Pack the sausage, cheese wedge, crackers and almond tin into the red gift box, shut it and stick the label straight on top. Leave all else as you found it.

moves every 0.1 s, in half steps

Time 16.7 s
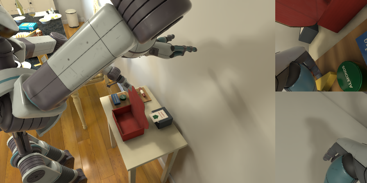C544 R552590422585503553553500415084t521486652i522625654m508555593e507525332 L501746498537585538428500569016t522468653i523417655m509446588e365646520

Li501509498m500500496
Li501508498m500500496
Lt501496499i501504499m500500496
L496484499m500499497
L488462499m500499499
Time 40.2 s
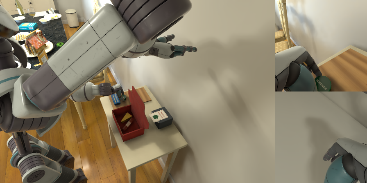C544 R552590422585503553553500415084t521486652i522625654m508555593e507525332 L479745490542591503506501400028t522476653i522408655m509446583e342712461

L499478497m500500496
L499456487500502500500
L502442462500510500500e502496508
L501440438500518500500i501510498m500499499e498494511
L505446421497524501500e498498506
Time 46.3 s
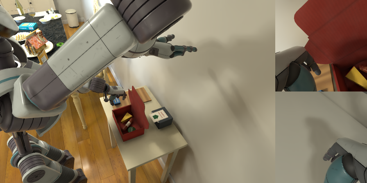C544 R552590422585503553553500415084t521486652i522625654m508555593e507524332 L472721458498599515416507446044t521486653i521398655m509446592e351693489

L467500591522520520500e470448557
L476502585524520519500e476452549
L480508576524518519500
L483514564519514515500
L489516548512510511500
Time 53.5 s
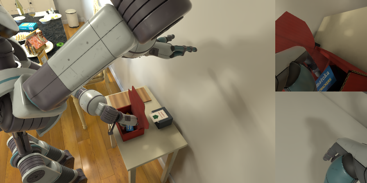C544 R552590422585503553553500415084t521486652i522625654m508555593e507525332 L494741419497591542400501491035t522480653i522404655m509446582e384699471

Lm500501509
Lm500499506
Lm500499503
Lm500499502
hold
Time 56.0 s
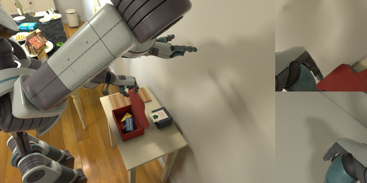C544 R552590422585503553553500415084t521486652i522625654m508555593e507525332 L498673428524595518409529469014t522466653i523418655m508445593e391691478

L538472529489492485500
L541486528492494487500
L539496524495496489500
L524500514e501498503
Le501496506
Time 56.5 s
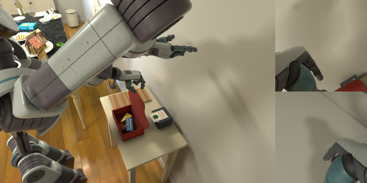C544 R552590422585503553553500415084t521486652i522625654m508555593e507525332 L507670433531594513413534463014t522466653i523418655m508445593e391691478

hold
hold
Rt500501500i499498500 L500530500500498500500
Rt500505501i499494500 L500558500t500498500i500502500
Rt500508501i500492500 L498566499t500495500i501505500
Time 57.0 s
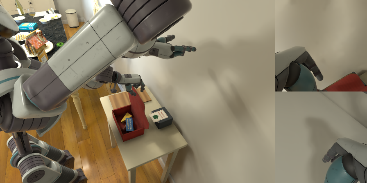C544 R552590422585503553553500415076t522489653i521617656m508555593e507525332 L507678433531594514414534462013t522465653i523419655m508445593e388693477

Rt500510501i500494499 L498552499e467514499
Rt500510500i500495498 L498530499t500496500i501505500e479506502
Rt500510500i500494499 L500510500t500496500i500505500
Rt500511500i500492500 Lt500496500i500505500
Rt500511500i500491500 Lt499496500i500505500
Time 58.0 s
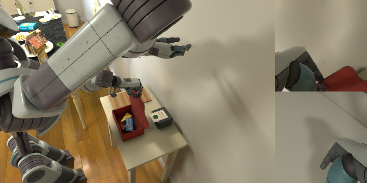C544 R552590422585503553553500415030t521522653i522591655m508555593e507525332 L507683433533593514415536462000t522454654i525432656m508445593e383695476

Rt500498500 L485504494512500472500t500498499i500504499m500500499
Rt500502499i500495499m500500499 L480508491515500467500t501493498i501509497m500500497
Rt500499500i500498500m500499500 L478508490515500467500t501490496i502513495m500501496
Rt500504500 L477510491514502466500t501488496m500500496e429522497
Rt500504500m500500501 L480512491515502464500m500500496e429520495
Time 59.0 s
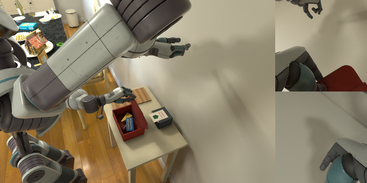C544 R552590422585503553553500415024t521527653i522588655m509554593e507525332 L498686429579552534453586479000t521452653i524431656m508445583e350707471

L486524493515500464500t502491497m500500496
L486528493512502472500
L486532493510502482500m500499497
L487536494
L490538493502500497500t501495499i502510497m500499499
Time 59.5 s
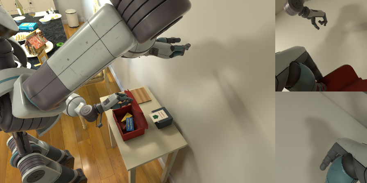C544 R552590422585503553553500415023t522528653i522588655m509554593e507525332 L494692428586534537469594486000t521449652i524431655m508444579e342709467

L493538495t500499500i500504499m500500501
L497536498t500501500i500500499m500501501
L500536500t500502500i500500499m500501501
L500534500i500500499e499498502
L500534500t500502500i500501500
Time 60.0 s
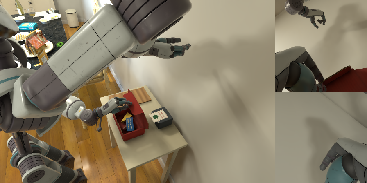C544 R552590422585503553553500415023t522528653i522588655m509554593e507525332 L493700427586534537469594486000t521451652i524427656m508445580e340709466

L503532502t500504500i500500499
L503534502t501508501i500496499m500500502
L505532503t501511501i500494498m500503505
L508532503m500501508
L511532505t500504500m500500505
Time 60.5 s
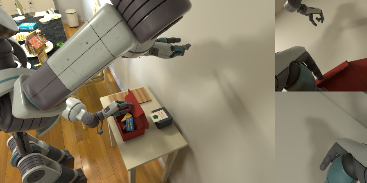C544 R552590422585503553553500415023t522528653i522588655m509554593e507525332 L494708427586534537469594486011t521463653i523416655m509447586e340710465

L513530506t500501500i500503499m500500504
L513528506i500505499m500500503
L508520506i500507498
Li501509498m500500503
Li501509499
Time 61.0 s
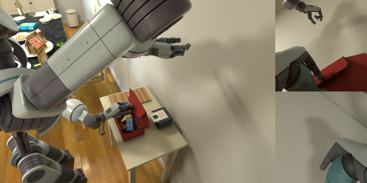C544 R552590422585503553553500415023t522528653i522588655m509554593e507525332 L496712428586534537469594486011t521463653i523417654m509447590e341710464

Li501508499m500499502
Li501507499m500499502
L500496500i501506499m500499502
L493476495i500505500m500499501e495496507
L486456493i500504500e492496509
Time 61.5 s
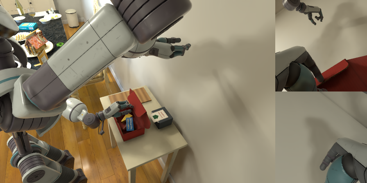C544 R552590422585503553553500415023t522528653i522588655m509554593e507525332 L495710428586534537469594486008t521463653i524423654m509446593e341710465

L486442493i500502500e492496509
L483440493e490496508
L470442494i500499500e480494508
L456454497497500501500t500502500i499496501e466492508
L444466508489500502500t500506500i499491501e452490510
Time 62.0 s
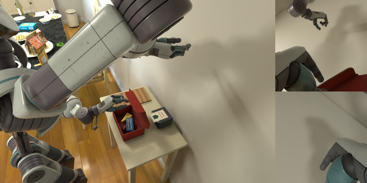C544 R552590422585503553553500415023t522528653i522588655m509554593e507525332 L486694426586536536468593484010t521464653i523423655m509446593e336709467

L444476522481498504500t500509500i498488500e447486514
L457486534471498507500i499491500e454484514
L472490544467498509500e464482517
L480492547467498509500e469482520
L483494546466498508500e475482522
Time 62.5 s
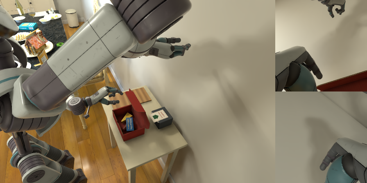C544 R552590422585503553553500415023t522528653i522588655m509554593e507525332 L476691436583550525462583459023t521472653i522412655m509446593e324704472

L487492547466498508500
L489492548466498511500
L492494548466498511500
L496496548467498509500
L502498547467498509500e498472535
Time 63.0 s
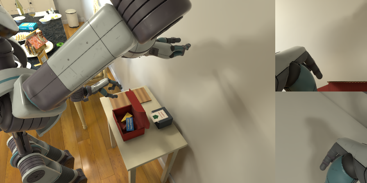C544 R552590422585503553553500415023t522528653i522588655m509554593e507525332 L474690448578563507456562435023t521472653i522412655m509446593e319698479

L504496547464498510500e503470538
L507498546466498511500e504472537
L510502546466498511500e506472533
L514500546466498511500e511472534
L518500544466498511500e513472533
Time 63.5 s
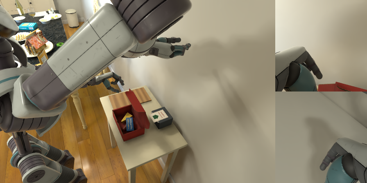C544 R552590422585503553553500415023t522528653i522588655m509554593e507524332 L477690459572568486452533419023t521472653i522412655m509446593e321690489

L521504541466498511500e516474533
L525504544467498509500e519474532
L529508542467498509500e521476529
L535506544468498507500
L539506542478500507500
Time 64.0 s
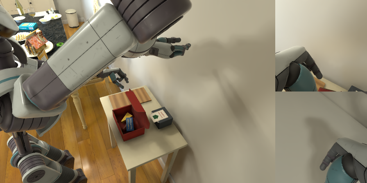C544 R552590422585503553553500415023t522528653i522588655m509554593e507524332 L485692470567567466452504412023t521472653i522412655m509446593e326684497

L537508535489500505500
L522504520
hold
hold
hold
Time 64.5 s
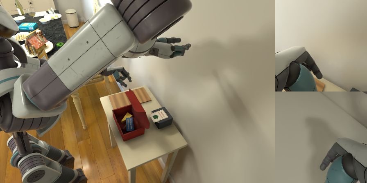C544 R552590422585503553553500415023t522528653i522588655m509554593e507525332 L489692473565567464452501412023t521472653i522412655m509446593e330683498

hold
hold
R503504499
R506510495502500504500
R508518488504502508500
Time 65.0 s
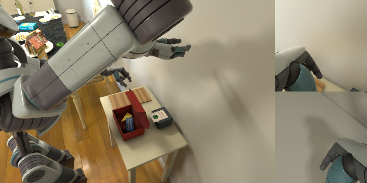C544 R553591421585504553553502415023t522528653i522588655m509554593e508525331 L489693473566567464452501412023t521472653i522412655m509446593e330683498

R511526484505504513500e508508481
R516536477508504517500e507510478
R516544472510506521500e509512472
R517552468514508526500e512518469
R517564465516510530500e515522464
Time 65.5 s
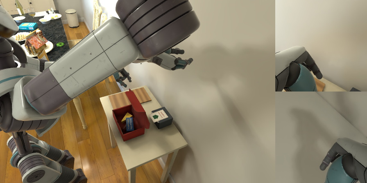C544 R557602415586514550547517414023t522528653i522588655m509554593e510529325 L489693473565567464452501412023t521472653i522412655m509446593e330683498

R514568461519510532500e513524460
R511578456521512536500e513528456
R504584455524516539500e516532452
R496592453527518543500e517536444
R488598453529520546500e515542443
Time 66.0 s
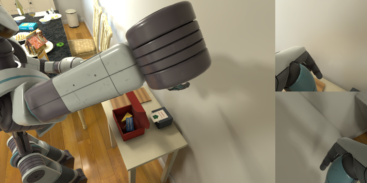C544 R558627402583535543521552417023t522528653i522588655m509554593e515537313 L489692473566567464452501412023t521472653i522412655m509446593e330683498

R480600455532524549500e513542439
R469602460535528551500e513548439
R459598465540532552500e509548434
R449598472540536554500e509554434
R439592480544538557500e505560429
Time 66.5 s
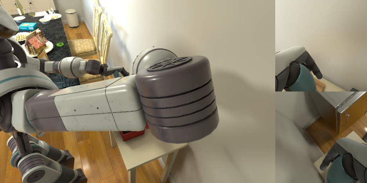C544 R547655392573558536468576443023t522528653i522588655m509554593e518549296 L489693473565567464452501412023t521472653i522412655m509446593e330683498

R433584488545542558500e503564429
R429568497545546558500e499568424
R425562507546550561500e497570427
R425552514545554562500e495580426
R430532525546558561500e488582426
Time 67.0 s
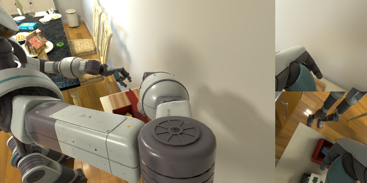C544 R527672394553577535417556503023t522528653i522588655m509554593e518568278 L489692473566567465452501412023t521472653i522412655m509446593e330683498

R438520530545560562500e483582433
R446512533544560564500e481586432
R460498538544562564500e478586434
R472488537541564564500e472590435
R487486533540566566500e469598440
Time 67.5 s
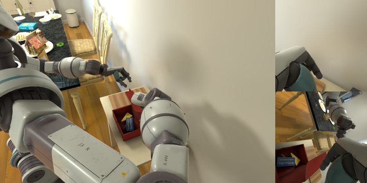C544 R514673403526587542424491565023t522528653i522588655m509554593e513588262 L489693473565567464452501412023t521472653i522412655m509446593e330683498

R502480528538566565500e463592441
R516480523535564565500e463590448
R526482515534564564500e458590452
R537490506531562565500e456590455
R546492497527560562500e453586458
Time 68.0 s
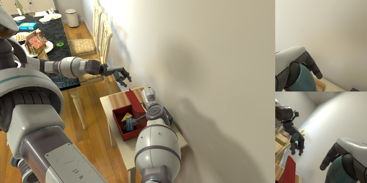C544 R520668409504581559493442581023t522528653i522588655m509554593e504609249 L489692473566567464452501412023t521472653i522412655m509446593e330683498

R548504490526560561500e453582466
R550510483525558559500
R552518477522554556500
R548526472520552555500
R545534470518548551500
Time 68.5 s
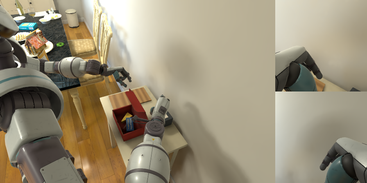C544 R533672404496567574563444554023t522528653i522588655m509554593e492629241 L489693473566567464452501412023t521472653i522412655m509446593e330683498

R539538468516544547500
R533542467513542545500
R525544466511538544500
R520544470510534538500
R516544472508532534500
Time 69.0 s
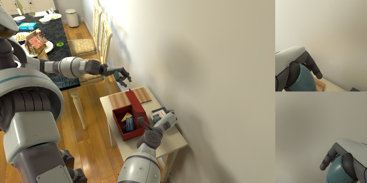C544 R541682396498557582592470523023t522528653i522588655m509554593e482642238 L489693473566567464452501412023t521472653i522412655m509446593e330683498

R511540474507528532500
R506536477506522526500
R504532481504518522500
R503528485502516518500
R501520488501512513500
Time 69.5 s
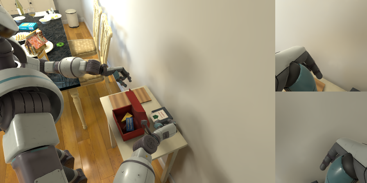C544 R543692390502552585600494501023t522528653i522588655m509554593e475649237 L489693473566567465452501412023t521472653i522412655m509446593e330683498

R500512493502506508500
R501506496
R501502498499502502500
hold
R499500502500500500500
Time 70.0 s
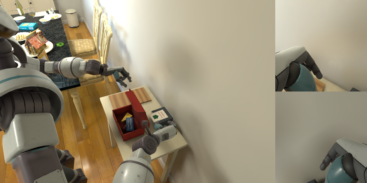C544 R543693389503552586600497499023t522528653i522588655m509554593e474650237 L489693473566567465452501412023t521472653i522412655m509446593e330683498

R500500500
R493498500498502499500
R473496501493510500500
R453496502488518504500
R438494501482524505500
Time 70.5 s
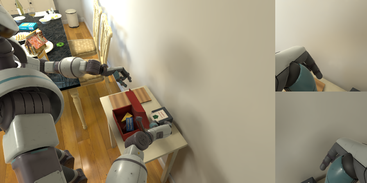C544 R537693389510557582599498490023t522528653i522588655m509554593e472653237 L489693473566567465452501412023t521472653i522412655m509446593e330683498

R434494501479526505500e504532519
R438494501482522505500e507534525 L500500500
R452496503488516504500e505532521
R474498502
R493500500497502501500
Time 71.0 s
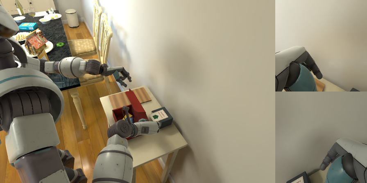C544 R525692389520566573597499475023t522528653i522588655m509554593e472661242 L489692473566567465452501412023t521472653i522412655m509446593e331683498

hold
hold
R498512521 L508520491t500497500i500503500
R495528543499500502500t500501500i500498500 L515538481499500502500t500495500i500505500e515518486
R494544552498500503500t500505500i500495500 L517546478i500505500
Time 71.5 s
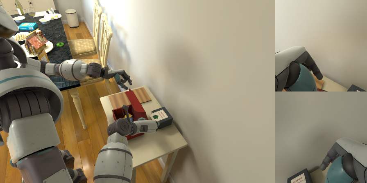C544 R524695393519567572597500475023t522528653i522588655m509554593e473667247 L490697471565567464452500412020t521470653i522415655m509446593e332685497

R495548550i500495500e497564551 L517540482499500502500t500496500i501505500
R490546539t500504500i501495500e491550538 L511542481t500497500i501505500
R489536524t500504500i501495500e489534524 L507532483t500497500i501505500
R493522510i501495500e490518510 L502520489t500497500i500505500
Rt499504500i500495500e496506502 Lt500496500i500505500
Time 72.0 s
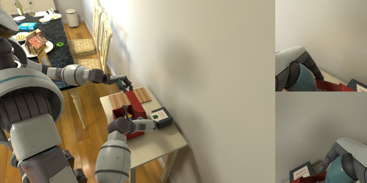C544 R523706402519567572597500475012t522535653i524580655m509554593e471679256 L493706467565567464452499412010t522465653i524423655m509446593e334690492

Rt499504500i500495500 Lt500496500i501505500
Rt500504500i500495500 Lt500496500i501505500
Rt500504500i500495500 Lt500496500i501505500
Rt500504500i500495500 L500500500t499496500i500505500
Rt500504500i501495500 Lt499496500i500505500
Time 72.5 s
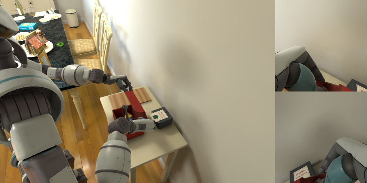C544 R523706402519567572597500475002t521541653i524572655m509554593e471679256 L493706467564567464452499412000t521458653i524430655m509446593e334690492

R497500498t500504500i501494500 L498500499t500496500i501506500
R486500495500502500500t500502500i501494500 L488500492501498498500t500496500i500501500
R473500494500506500500i500496500 L478500483501492498500t500498500i500500499
R465500498501518498500t501505499i501495498m500500499 L474500475501482498500t501496498i501508497m500500499
R463500504501530498500t501510497i501491496m500500496 L477500470500470500500t502490497i502511496m500500496
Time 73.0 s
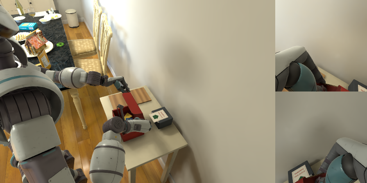C544 R517706400525567570594500466000t521544653i525567655m509554593e465684257 L489706464568567470460500408000t520457653i525436655m509446592e332694488

R466500511500536500500t502514495i502487494e437596581 L484502467500464500500t503485495i502513495e520558429
R470500516500538500500t503511497m500500496e444592592 L491500467501462498500t504484495i502509496m500500496e531558427
R473500522500534500500t504508498i502486495m500500496e448582598 L497500466501464498500m500500496e539554425
R472500527500530500500t505506499m500500496e454570595 L498500460500470500500m500500496
R472498530500520500500m500500496e470550579 L503498456500482500500t504487496m500500496
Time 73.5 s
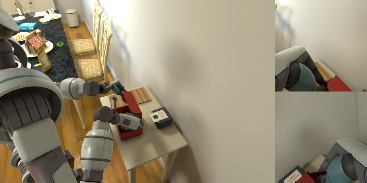C544 R511705403545567559580500439000t519551651i524568655m509554586e451706279 L486706457574567492489499401000t522456653i526436655m509445585e338707470

R473502532m500500496 L505502457502492501500
R469510527498502496500t504504499m500500496 L498510457504498498500m500500496
R464516517498500492500m500500496 L488516458506500495500
R458524505502498487500t500508497i503483494 L476526461508502488500t498486495i502515494m500500496
R458534498507498483500t499510496m500501498e471492465 L471534465509506484500e439502487
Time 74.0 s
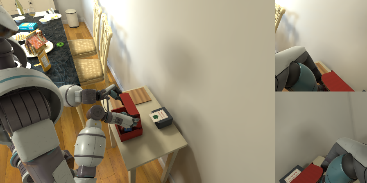C544 R502708405553563557577493436000t524547653i524572656m509554580e444711284 L482708450579562500495506400000t525457653i525433656m509445580e336712461

R461542497510496482500m500501498e472488459 L471540468508506481500m500499498e434498491
R467544499510496482500e474488463 L475544473506506480500
R471546500508496481500 L479548474506506480500
R474548499508496481500 L483550476508506481500
R476552500508496481500 L483552476508506481500
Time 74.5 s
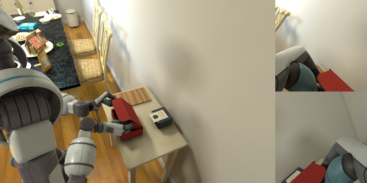C544 R494717402564546561574484435000t525548652i524572656m509555579e436708274 L474717447589546505497516401000t525458653i525433656m509444579e320711457

R480552501510496482500 L486550478508506481500
R482552502510496482500e494496491 L488550482508506481500e472496488
R485552504508496481500e499498497 L490552483508506481500e481496492
R487552505507494483500e499500502 L494552484508506481500
R491546506505494486500e498504506 L497544486506506485500
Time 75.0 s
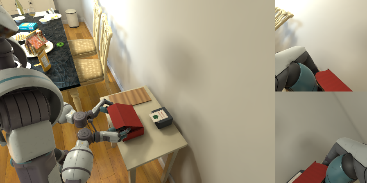C544 R490728400570528565571476434000t525548652i524573656m509555579e433707272 L470729445596528507500524403000t525458653i525433656m509444579e312711452

R497518508501496498500e502502501 L502514489501506498500
R506486509495498511500e506498499 L509484494495506511500
R513466509492498519500 L513466499493504517500
R513464506491498520500 L512464501494504520500
R514466505491498520500 L512464503494504520500
